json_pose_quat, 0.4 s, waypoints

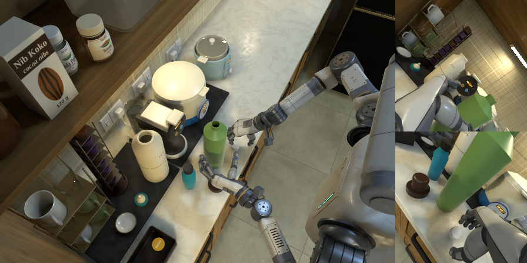R 398 -218 62, -1 0 -100, 94 34 -1, 55, tips 15 12 125, 21 82 125, 4 82 125, -13 83 121, -27 85 109. L 417 -47 206, 58 -81 1, -81 -58 -1, 96, tips 15 13 123, 21 -106 124, 4 -106 125, -13 -107 122, -28 -104 102. Camera 237 386 1087, 28 -46 -84, -87 -49 -2
{"right": {"position": [0.398, -0.218, 0.062], "rotation": [0.002, -0.576, -0.817, 0.004], "gripper": 0.055, "thumb": [0.015, 0.012, 0.125], "index": [0.021, 0.082, 0.125], "middle": [0.004, 0.082, 0.125], "ring": [-0.013, 0.083, 0.121], "little": [-0.027, 0.085, 0.109]}, "left": {"position": [0.417, -0.047, 0.206], "rotation": [0.322, 0.625, -0.325, 0.632], "gripper": 0.096, "thumb": [0.015, 0.013, 0.123], "index": [0.021, -0.106, 0.124], "middle": [0.004, -0.106, 0.125], "ring": [-0.013, -0.107, 0.122], "little": [-0.028, -0.104, 0.102]}}

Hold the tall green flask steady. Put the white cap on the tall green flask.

{"right": {"position": [0.413, -0.220, 0.050], "rotation": [0.001, -0.575, -0.818, 0.003], "thumb": [0.015, 0.011, 0.125]}, "left": {"position": [0.431, -0.070, 0.198], "index": [0.021, -0.105, 0.124], "middle": [0.004, -0.105, 0.125]}}
